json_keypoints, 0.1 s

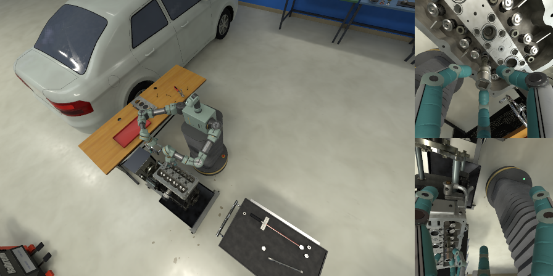R 464 -229 1024, -12 8 -99, -96 25 14, 142, tips 0 -82 146, 71 41 147, -71 41 147. L 519 -3 980, 18 0 -98, 97 -17 17, 45, tips 0 30 147, 26 -15 146, -26 -15 146. Base. Camera 748 730 2515, -36 -34 -87, -57 82 -9
{"right": {"points": [478.8, -239.1, 1142.5, 541.6, -249.4, 1012.5, 386.4, -208.5, 1035.2], "thumb": [0.0, -82.0, 146.3], "index": [71.1, 40.9, 147.1], "middle": [-71.2, 41.2, 147.0]}, "left": {"points": [498.0, -3.6, 1097.7, 550.5, -8.7, 985.2, 487.9, 2.4, 974.0], "thumb": [0.0, 30.3, 147.0], "index": [26.1, -15.3, 146.4], "middle": [-26.2, -15.3, 146.1]}, "base": [0.0, 0.0, 0.000]}

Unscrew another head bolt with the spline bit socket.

{"right": {"points": [478.8, -239.2, 1142.4, 541.6, -249.5, 1012.4, 386.4, -208.6, 1035.2], "thumb": [0.0, -82.7, 145.8], "index": [70.3, 40.5, 147.1]}, "left": {"points": [497.0, -2.5, 1098.2, 549.6, -7.6, 985.8, 486.8, 3.5, 974.5], "index": [26.5, -15.7, 146.5], "middle": [-26.5, -15.2, 146.1]}, "base": [-0.1, 0.1, 0.000]}
